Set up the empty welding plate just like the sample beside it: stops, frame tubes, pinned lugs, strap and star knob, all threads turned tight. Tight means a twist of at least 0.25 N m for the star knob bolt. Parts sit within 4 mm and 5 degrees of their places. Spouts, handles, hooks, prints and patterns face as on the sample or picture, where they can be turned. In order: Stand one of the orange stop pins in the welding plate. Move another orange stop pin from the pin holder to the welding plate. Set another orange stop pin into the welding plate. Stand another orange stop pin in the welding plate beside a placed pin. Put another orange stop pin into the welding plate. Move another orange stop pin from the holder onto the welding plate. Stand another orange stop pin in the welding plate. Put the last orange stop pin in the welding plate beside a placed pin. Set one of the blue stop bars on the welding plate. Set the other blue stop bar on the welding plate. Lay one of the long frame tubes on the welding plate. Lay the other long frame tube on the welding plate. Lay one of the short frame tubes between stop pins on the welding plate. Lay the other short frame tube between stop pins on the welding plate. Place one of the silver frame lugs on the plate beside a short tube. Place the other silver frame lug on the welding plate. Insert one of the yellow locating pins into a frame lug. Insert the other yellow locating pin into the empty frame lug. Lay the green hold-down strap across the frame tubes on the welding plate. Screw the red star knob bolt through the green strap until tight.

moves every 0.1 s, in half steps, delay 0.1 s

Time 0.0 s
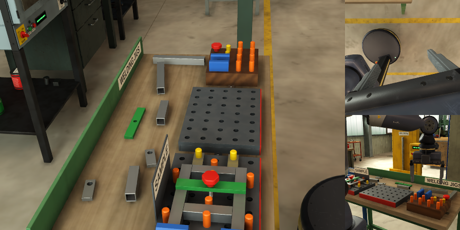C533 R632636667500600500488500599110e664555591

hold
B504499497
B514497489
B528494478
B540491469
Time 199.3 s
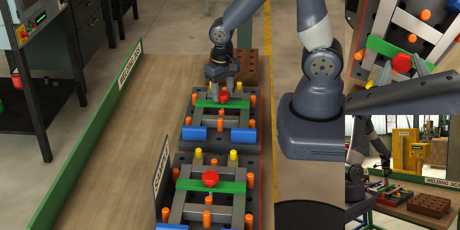C533 R528685559500600500417500445047e574556546

R502500501500500500500
hold
hold
hold
R500500500500536500500
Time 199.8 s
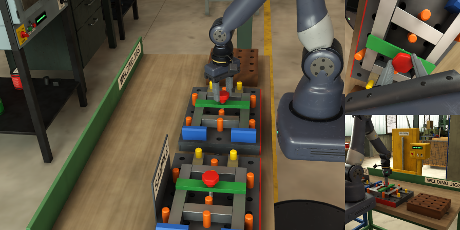C533 R528685559500600500417500445040e574556546

R500500500500574500500
R500500500500590500500
R500500500500598500500
R500500500502600501500
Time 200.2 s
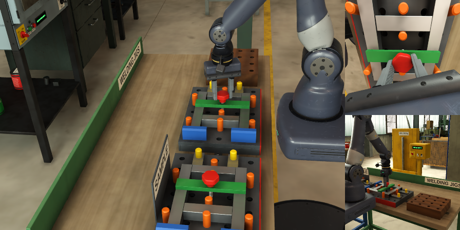C533 R528685559500600500400500496040e574556546

R502500501502600501500
R502500501500600500500
R502500501500602500500
R502500501500602500500
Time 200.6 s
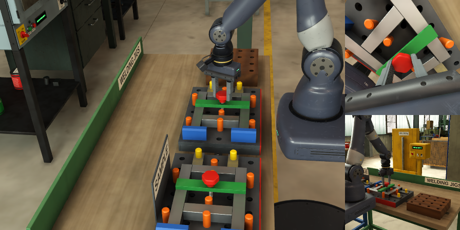C533 R528685559500600500432500573040e574556546

R502500501500600500500
R502500501500600500500
R502500501500600500500
R502500501501600498500
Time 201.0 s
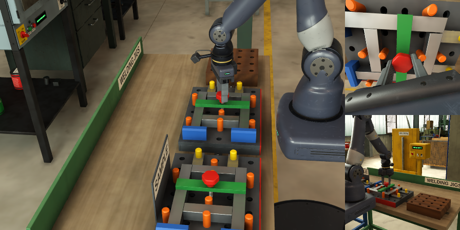C533 R528685560500600500492500600040e574556546

R503500499501600498500
R503500499502600501500
R503500499503600499500
R503500499501602498500
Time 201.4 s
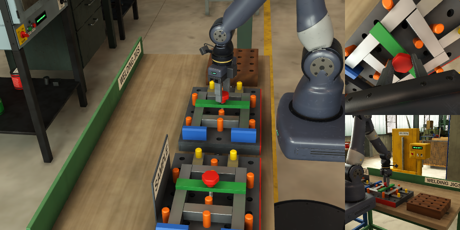C533 R528685560499600500570501571040e574556546

R501500498501600498500
R501500498501600498500
R501500498501600498500
R501500498499600497500
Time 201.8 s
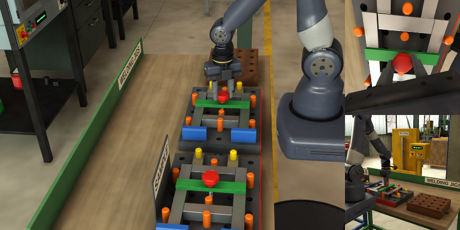C533 R528685560499600500600501503040e574556546

R501500498499600497500
R501500498499600497500
R501500498498602499500
R501500498498602499500
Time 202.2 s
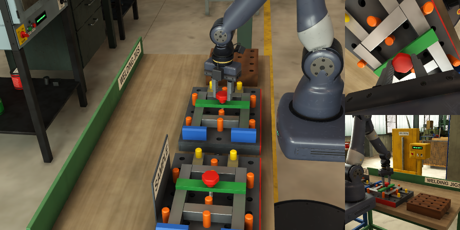C533 R528685560499600500574501433040e574556546

R500500500498600499500
R500500500498594499500
R500500500498582499500
R500500500498550499500
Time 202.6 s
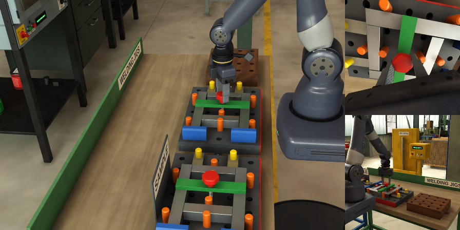C533 R528685560500600501520501402040e574556546

R500500500498518499500
hold
hold
R500500500500500500510
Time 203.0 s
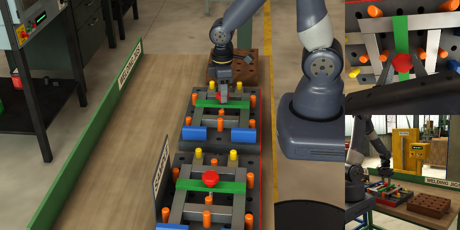C533 R528685560500600500506500400040e574556546

R500500500500500500508
hold
hold
R500498500497494501500
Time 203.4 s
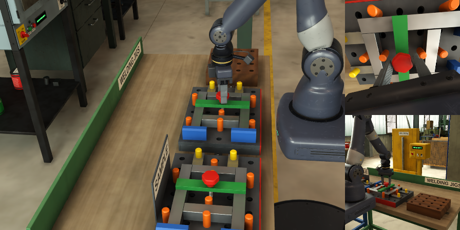C533 R528686560500600501506501400048e574556546

R500498500497464501500
R502500501500430500500
R502500501500410500500
R500500500500404500500
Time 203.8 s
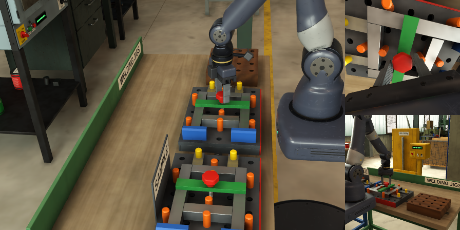C533 R528685560500600500549500413048e574556546

R500500500500400500500
R502500501500400500500
R502498501500400500500
R500498500500400500500
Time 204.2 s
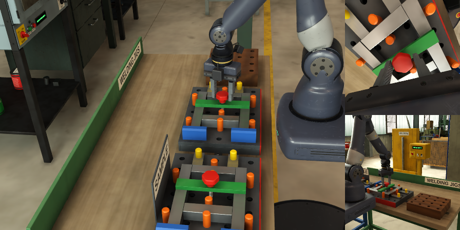C533 R528686560500600500592500461048e574556546

R500500500498400499500
R502500501498400499500
R502500501499398502500
R500500500499398502500
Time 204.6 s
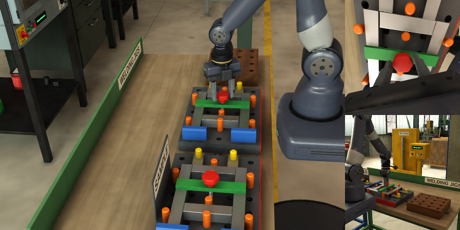C533 R528686560500600500589500545048e574556546

R500500500500400500500
R502498501500400500500
R502498501500400500500
R502500501500400500500
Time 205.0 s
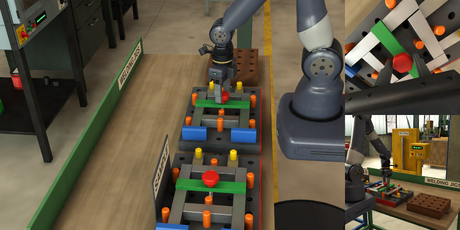C533 R528685560500600500534500594048e574556546

R500500500500398500500
R500500500500398500500
R500500500500400500500
R502500501500400500500
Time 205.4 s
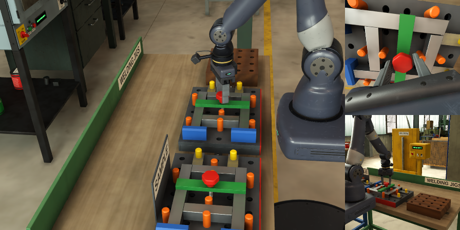C533 R528686559500600500459500591048e574556546

R502498501500400500500
R502498501500400500500
R500500500500400500500
R500500500500402500500
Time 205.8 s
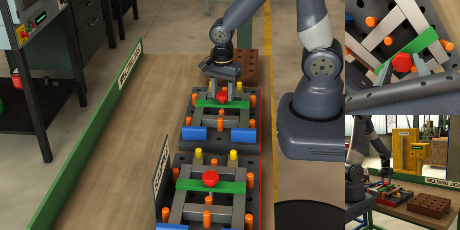C533 R528685560500600500407500537048e574556546

R500500500500400500500
R502500501500400500500
R502500501500406500500
R502498501500418500500
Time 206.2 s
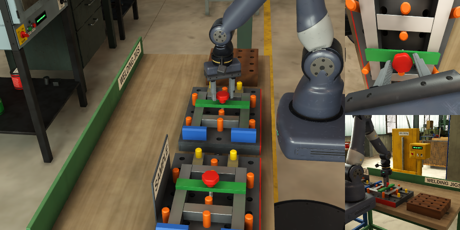C533 R528686560500600500406500465048e574556546

R500498500500450500500
R500500500500482500500
hold
R502500501500502500482
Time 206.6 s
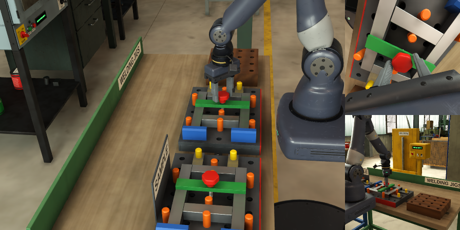C533 R528686559500600500417500444048e574556546

hold
R502500501500500500500
hold
hold
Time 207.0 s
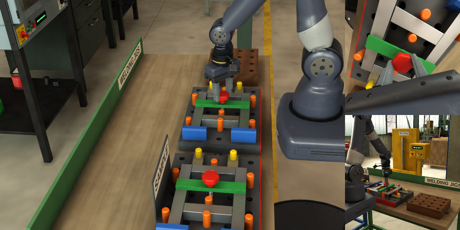C533 R528686560500600500417500445040e574556546

hold
R500500500500536500500
R500498500500574500500
R500498500500592500500
R500500500500598500500
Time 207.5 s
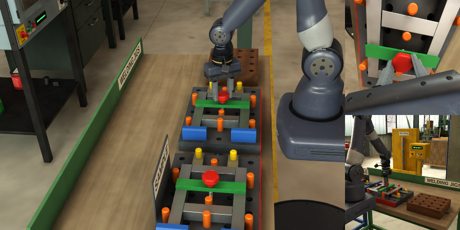C533 R528686560500600500401500487040e574556546

R500498500500598500500
R500498500500600500500
R500498500500602500500
R500498500500600500500
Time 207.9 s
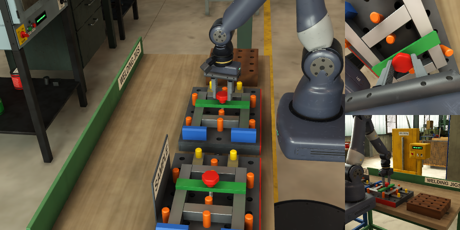C533 R528686560500600500414500551040e574556546

R500498500500600500500
R500498500500602500500
R500498500501600498500
R500498500501600498500
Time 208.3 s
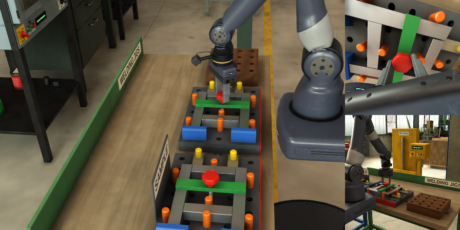C533 R528686560500600500483500598040e574557546

R500498500500600500500
R500498500502600501500
R500498500502600501500
R500498500502600501500
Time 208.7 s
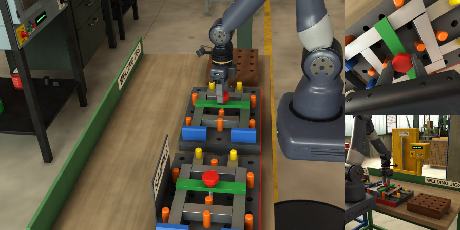C533 R528686560500600500555500583040e574556547

R500498500503600499500
R500498500501600498500
R500498500501602498500
R500498500501600498500
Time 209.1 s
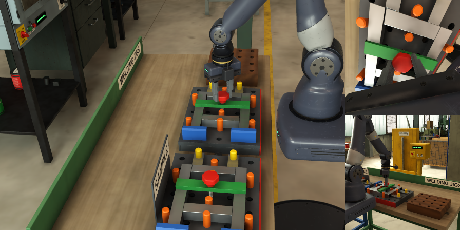C533 R528686560500600500598501522040e574556547

R500498500501600498500
R500500500501602498500
R500500500501602498500
R500500500501600498500
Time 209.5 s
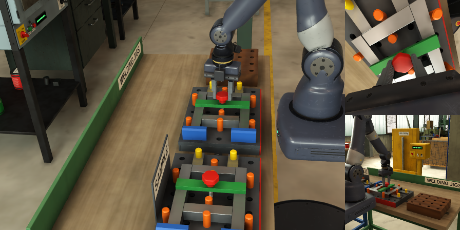C533 R528686560500600500590500456040e574556546

R500500500500600500500
R500500500500600500500
R500500500500594500500
R500500500500582500500
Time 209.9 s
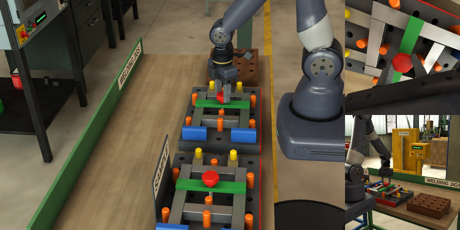C533 R528686560500600500536500407040e574556546

R500498500500550500500
R500498500500518500500
hold
hold
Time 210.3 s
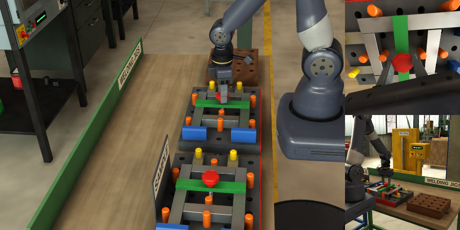C533 R528686560500600500506500400040e573557546

R500498500500500500510
R500498500500500500508
hold
hold
R502500501500494500500
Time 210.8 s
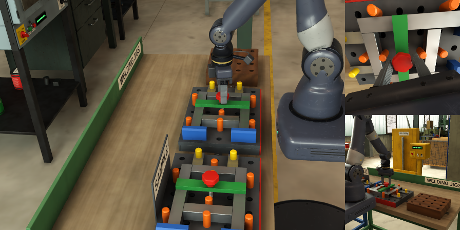C533 R528686559500600500506500400048e574556546

R502500501500464500500
R503500499498430499500
R503500499498412499500
R500500500500404500500
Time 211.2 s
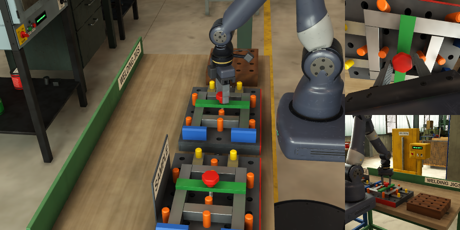C533 R528686559500600500533500406048e574556546

R500500500499400502500
R502500501500400500500
R502498501500402500500
R500498500498400499500
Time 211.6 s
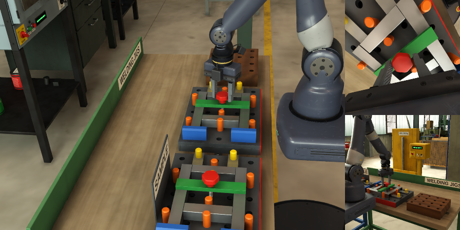C533 R528686559500600500588500453048e574556546

R500500500498398499500
R502500501500400500500
R502500501499400502500
R500500500500400500500
